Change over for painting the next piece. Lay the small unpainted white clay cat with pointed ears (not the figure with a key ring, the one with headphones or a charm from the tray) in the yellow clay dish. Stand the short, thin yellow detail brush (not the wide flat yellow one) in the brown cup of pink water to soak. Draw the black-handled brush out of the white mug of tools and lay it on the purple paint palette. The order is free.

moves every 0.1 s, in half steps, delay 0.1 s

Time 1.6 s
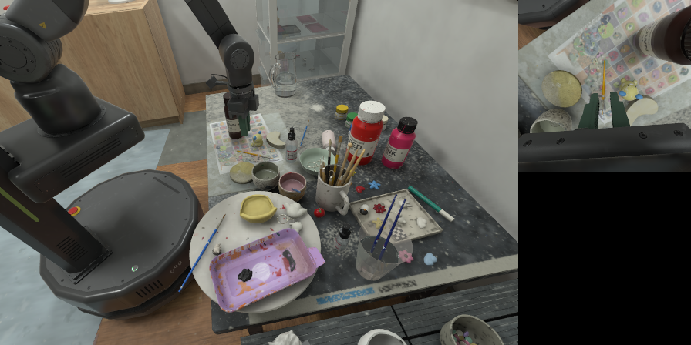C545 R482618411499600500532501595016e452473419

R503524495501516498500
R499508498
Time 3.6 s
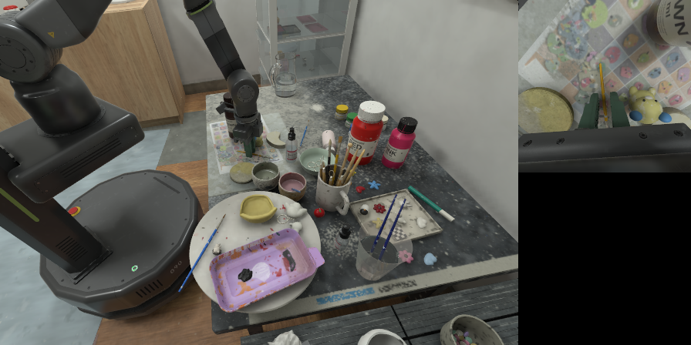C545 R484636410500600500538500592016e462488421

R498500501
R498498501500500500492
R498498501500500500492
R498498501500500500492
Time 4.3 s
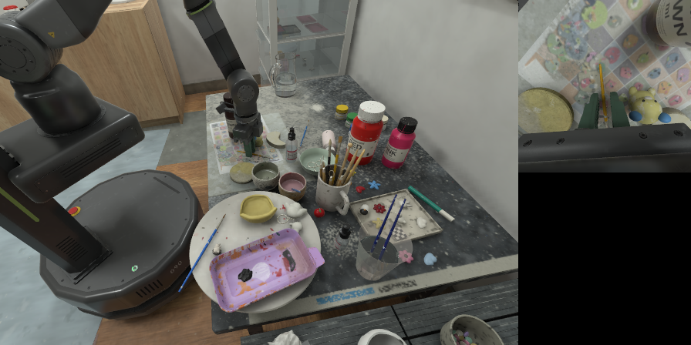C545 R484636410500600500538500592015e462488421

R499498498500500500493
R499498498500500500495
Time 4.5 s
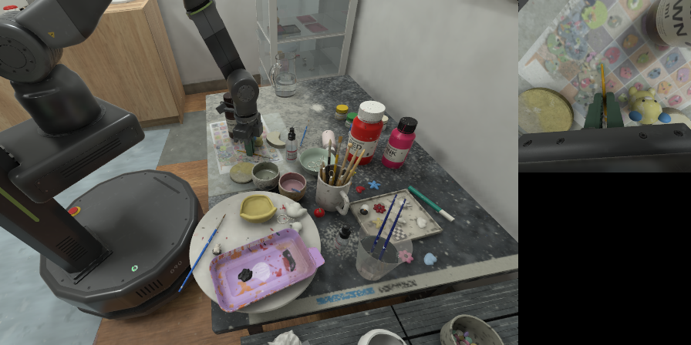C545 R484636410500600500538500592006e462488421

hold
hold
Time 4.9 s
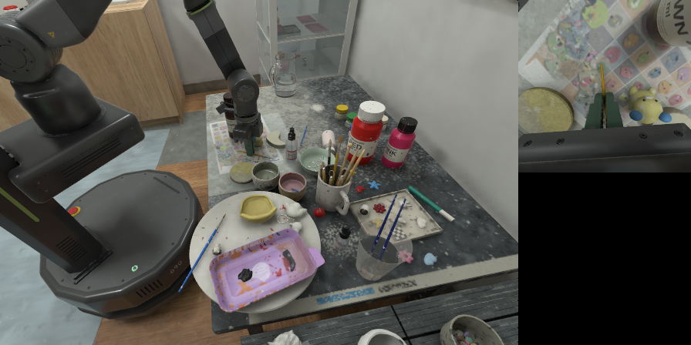C545 R484636410500600500538500592004e462488421

R498496501
R498482501
R500466500502502499500
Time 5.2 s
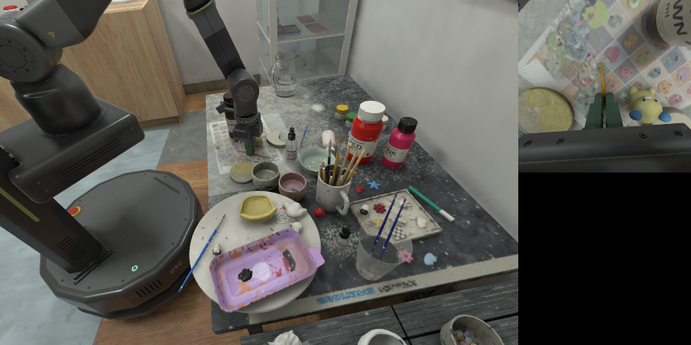C545 R484635410500600500538500592004e461487421

R502448499508512498500
R502434499514526498500
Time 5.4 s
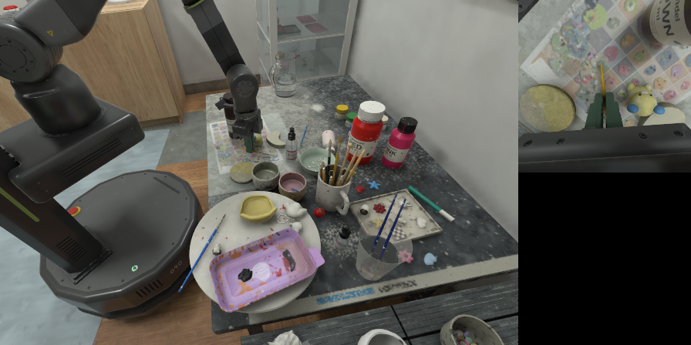C545 R484630410500600502542498591004e459482419

R504426499525540499500
R510426497531550498500
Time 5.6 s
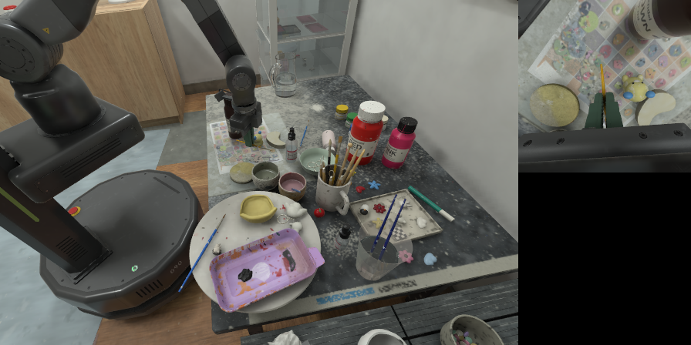C545 R484622410502599510554490584004e455475414

R514432492534554497500
R517440487535554498500
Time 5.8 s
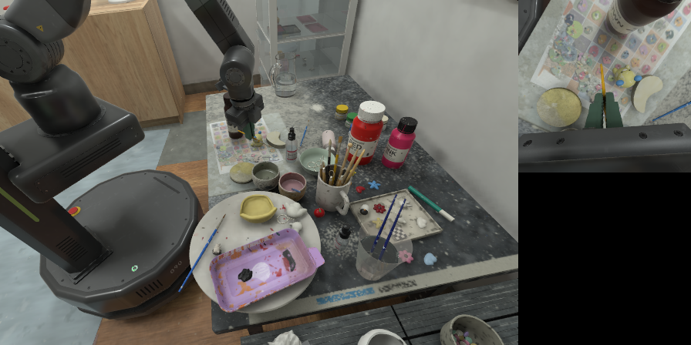C545 R486615409506597522569480569004e452469407

R521448479535554498500
R526456474534554497500
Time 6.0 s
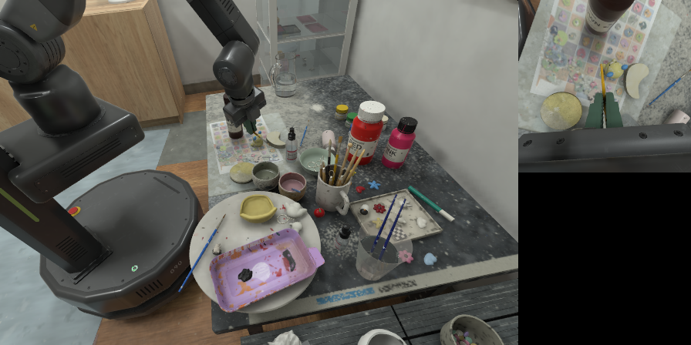C545 R488609407512594532581472551004e450466400

R532466466534556497500
R538476458534556497500
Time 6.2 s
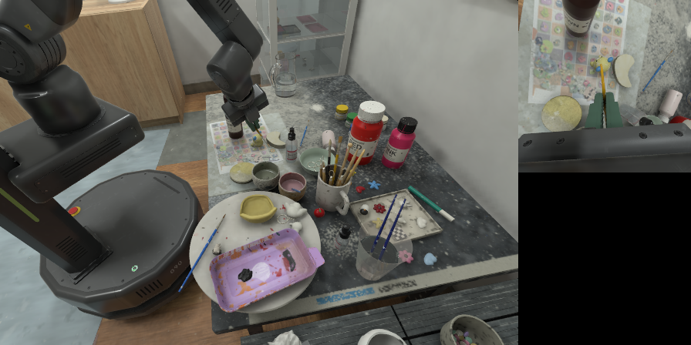C545 R492605404521589540589466529004e449465392

R542484451534554497500
R545490446534554497500
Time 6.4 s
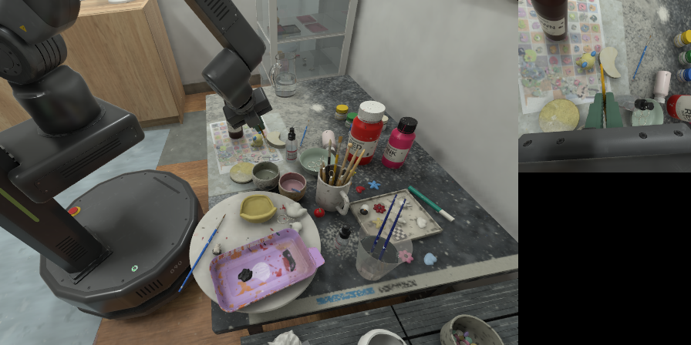C545 R496603399530583546593463506004e449466384

R546492443534556497500
R548494441534556497500
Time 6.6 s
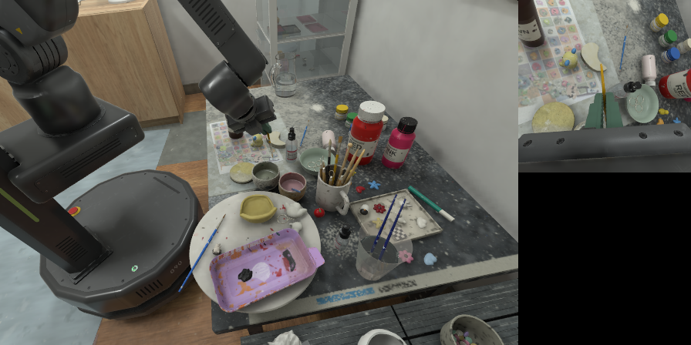C545 R502603393541577549591463482004e450468376

R547494439534554497500
R547494439534554497500
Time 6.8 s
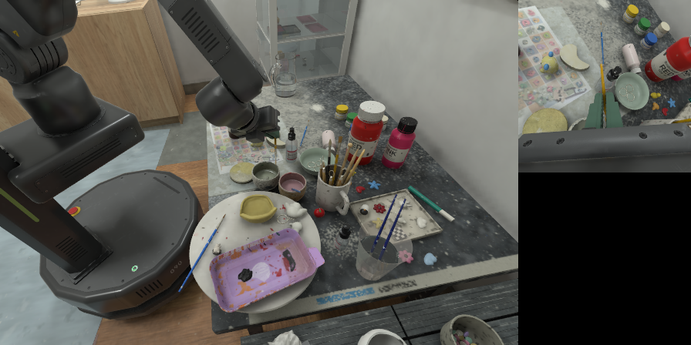C545 R507602386552570549585466460004e450471369

R545494439532554497500
R542496442530550496500
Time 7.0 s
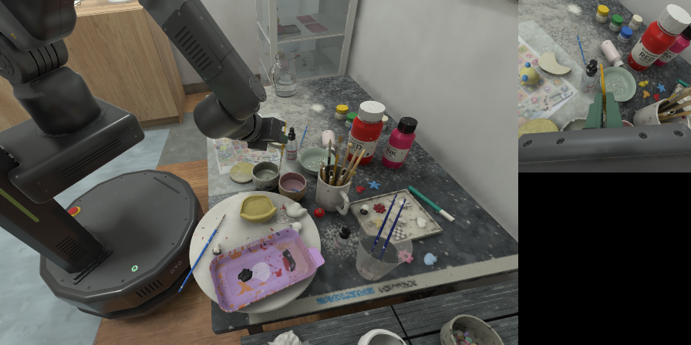C545 R512602380562564546574472440004e450474363

R531496456522536496500
R517496472514524498500
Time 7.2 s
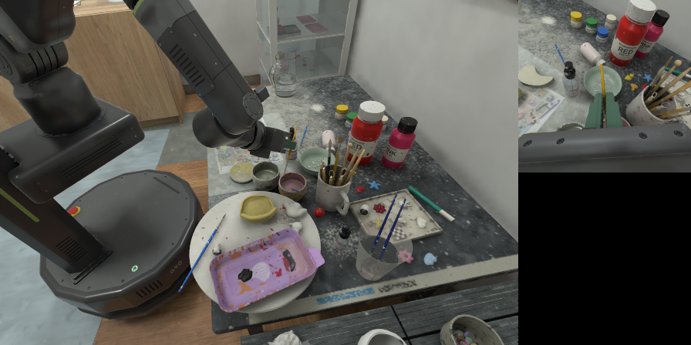C545 R516602374569559542564477427004e451476359

R507498490506512500500
R501500498502504499500
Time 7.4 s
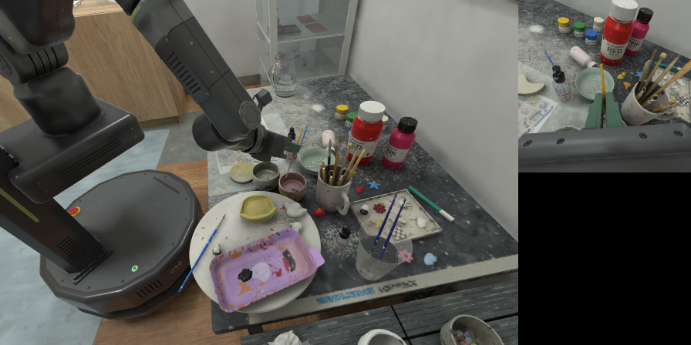C545 R517601373571558540560479423004e450476358

hold
hold
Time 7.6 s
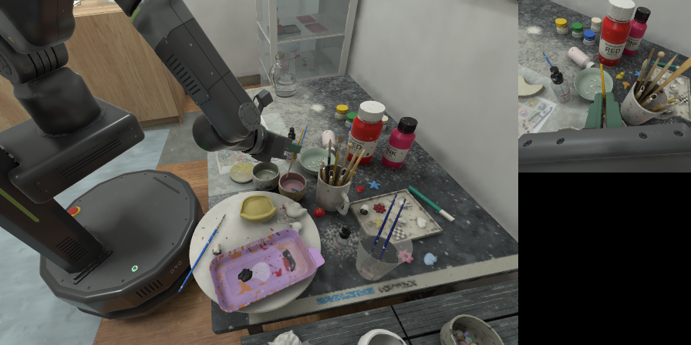C545 R517601373571558540560479423004e450476358

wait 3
R499498502
hold
hold
R498498501
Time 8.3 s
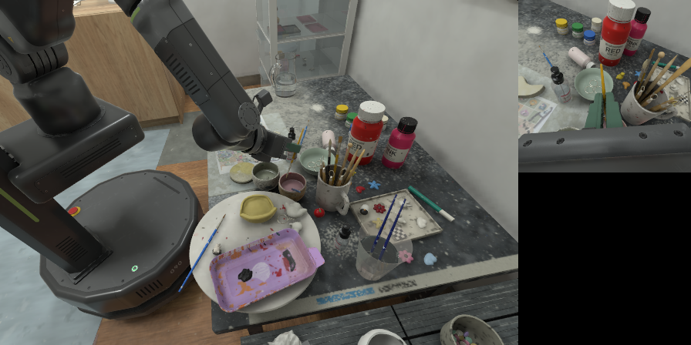C545 R517601373571558540560479423004e450476358

hold
R498504501
R498512501
R500526500
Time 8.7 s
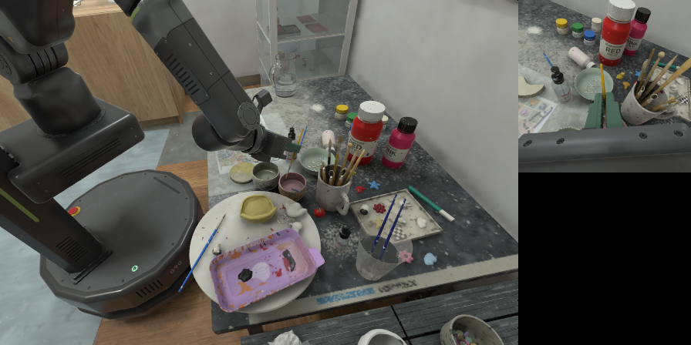C545 R517602373571558540560479423004e451477358

R500542500
R500552500
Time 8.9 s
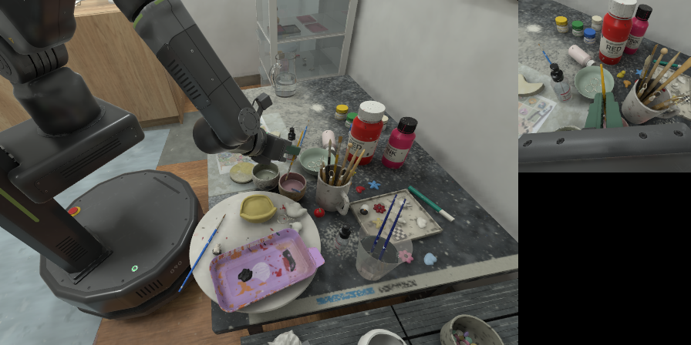C545 R517605373571558540560479423004e453481357

R500552500
R498544501
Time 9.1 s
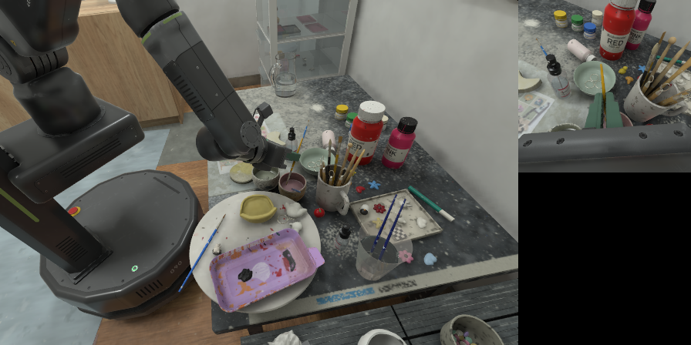C545 R517611373571558540560479423004e456486355

R498532501
R498520501
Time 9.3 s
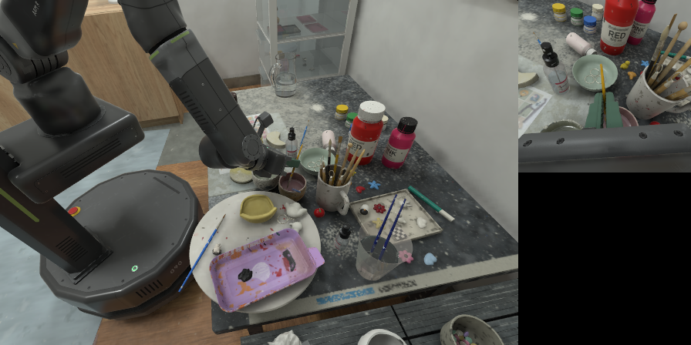C545 R517616373571558540560479423004e457490354

R500510500
R500506500500500500522
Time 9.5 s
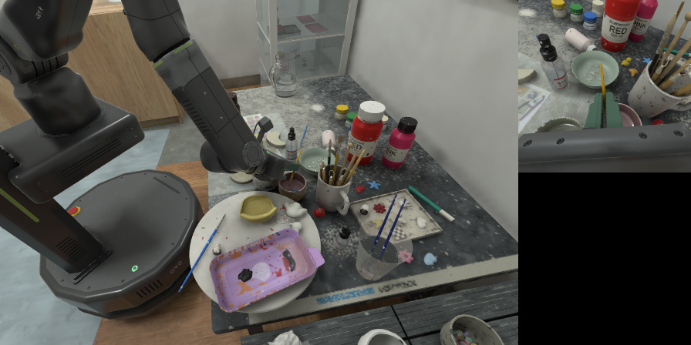C545 R517618373571558540560479423004e458491354

R498502501
hold
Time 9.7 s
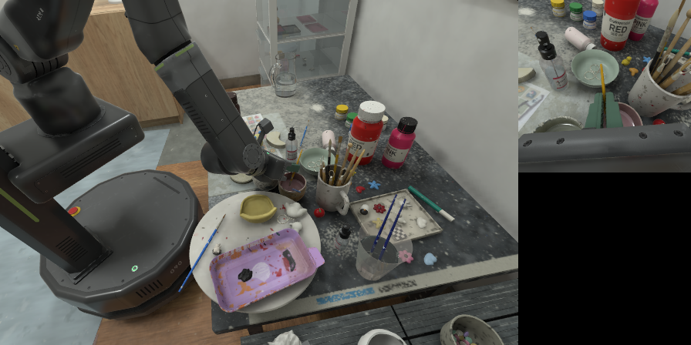C545 R517618373571558540560479423004e458491353

hold
hold
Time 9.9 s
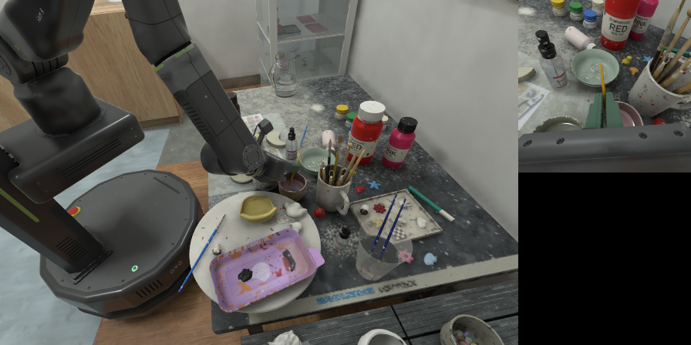C545 R517618373571558540560479423014e458491353

hold
hold
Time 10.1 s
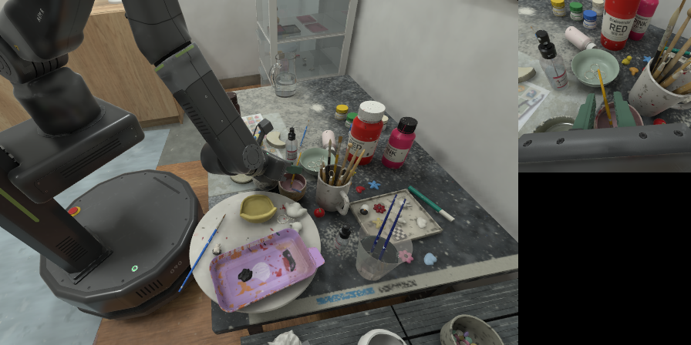C545 R517618373571558540560479423026e458491353

hold
R491486496
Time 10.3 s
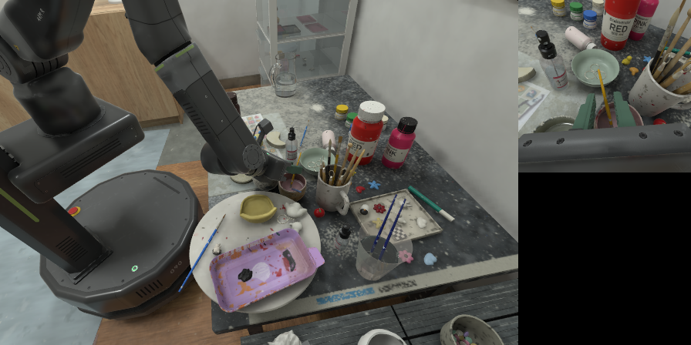C545 R517618373571558540560479423026e458491353

R483472492
R473450487
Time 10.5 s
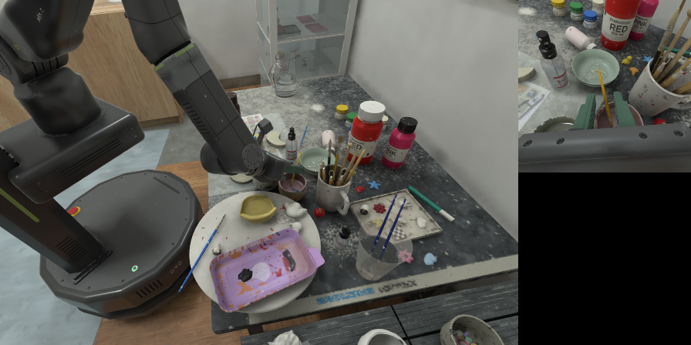C545 R516617372571558540560479423026e456489353

R470430483500500500494
R481410485502502501500
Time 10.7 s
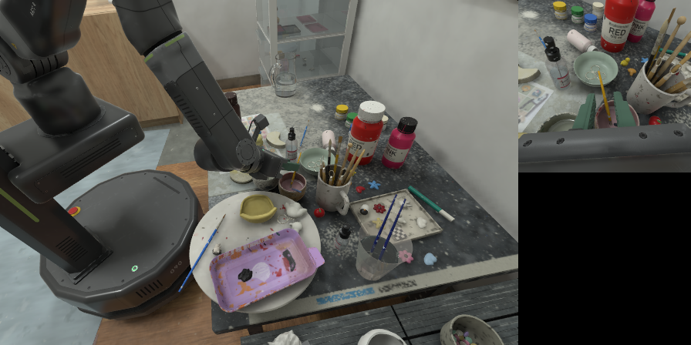C545 R513611371571558540560479423026e452482353

R499404488504504501500
R525420487504506501500
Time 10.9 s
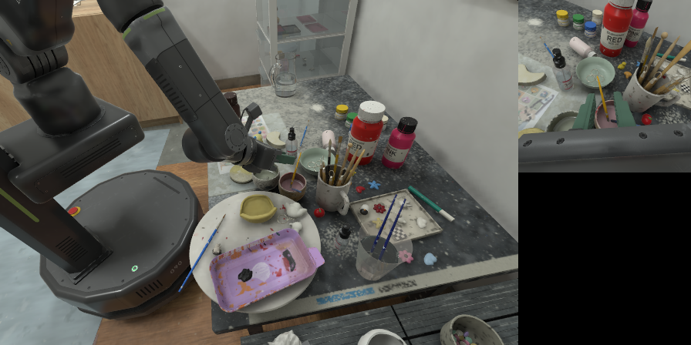C545 R511601369571558540559480422024e446473355

R550444480504506501500
R570470474504506501500
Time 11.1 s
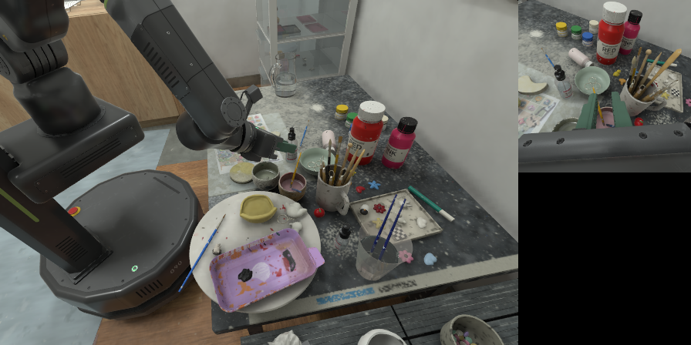C545 R515593367572557539558481420020e445470358

R573488471502506501500
R549498482
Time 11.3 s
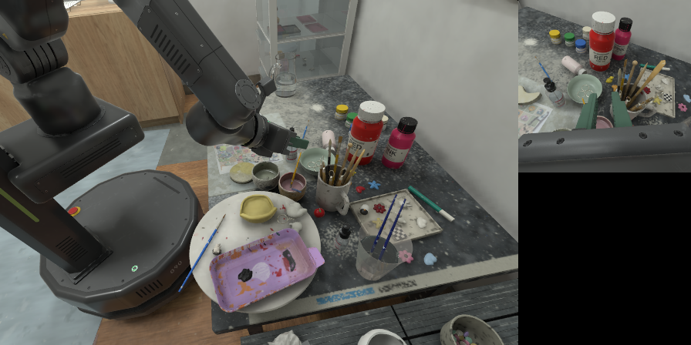C545 R523591364573557538556483419020e446471358

hold
hold
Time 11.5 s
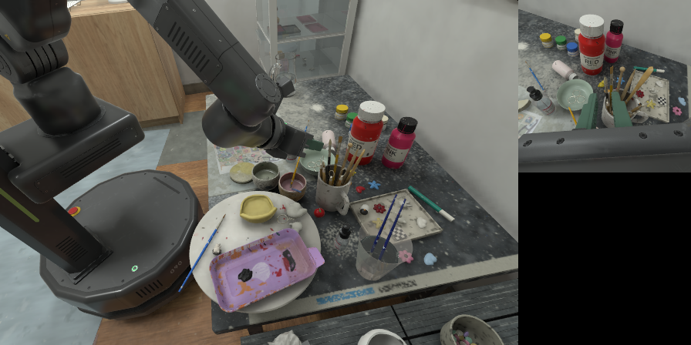C545 R527591363573557538556484418020e447472359

hold
R505504503
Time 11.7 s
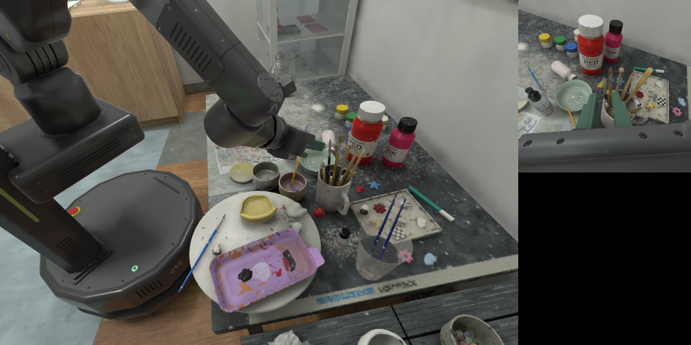C545 R527591363573557538555483418020e447472359

R510508506
R520514511
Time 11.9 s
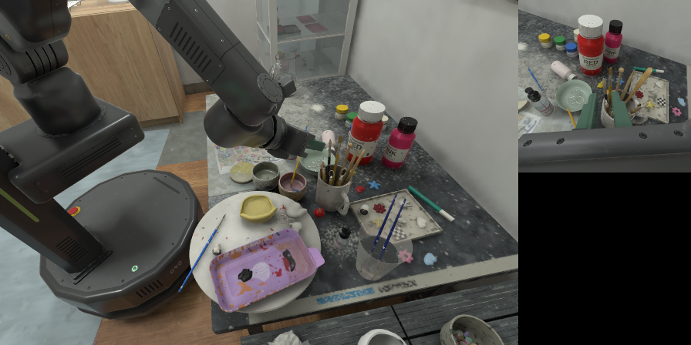C545 R528591363573557538555483418020e448473359

R525518514
R525520514
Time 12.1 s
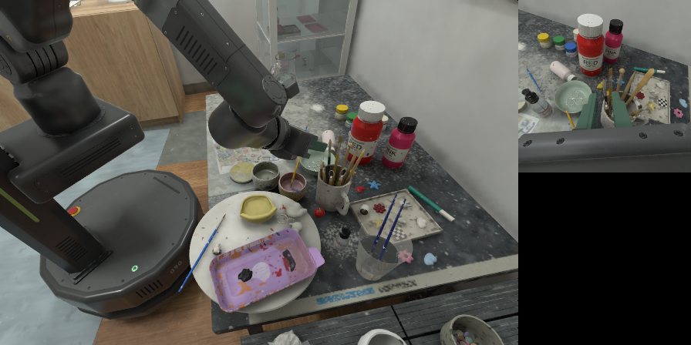C545 R530593364573557538555483418020e450475360

R522516512
R518512512
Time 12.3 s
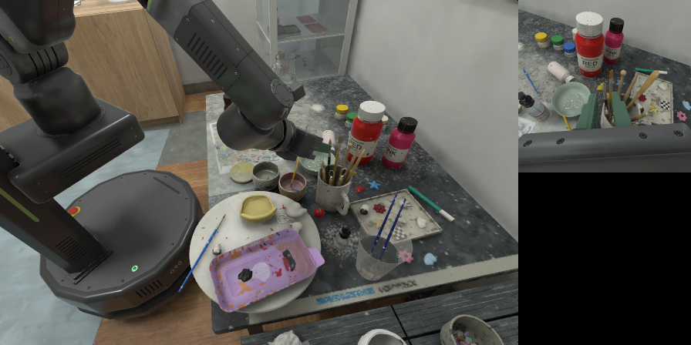C545 R533595365573557538555483418020e452477360

R515512508
R510508506
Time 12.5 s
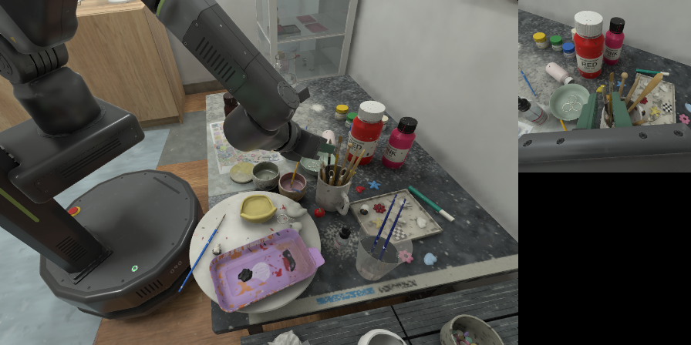C545 R535597367573557538555483418020e453479361

R505504505
hold
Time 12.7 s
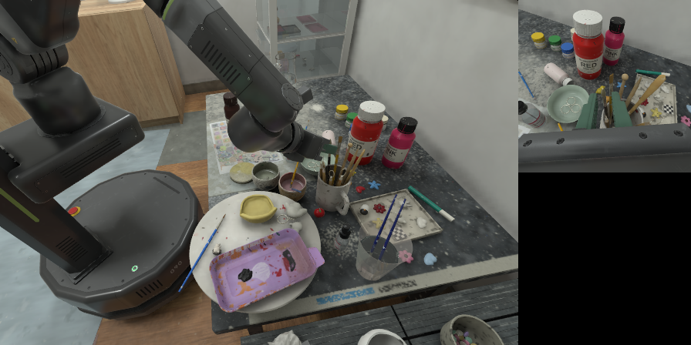C545 R536598367573557538555483418020e454479361

hold
R498500501500500500480
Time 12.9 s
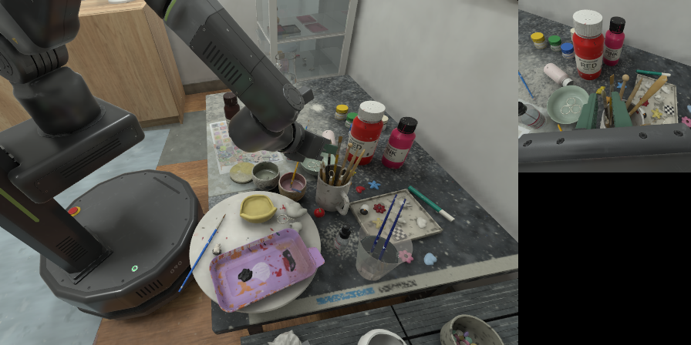C545 R536598367573557538555483418020e454479361

hold
hold
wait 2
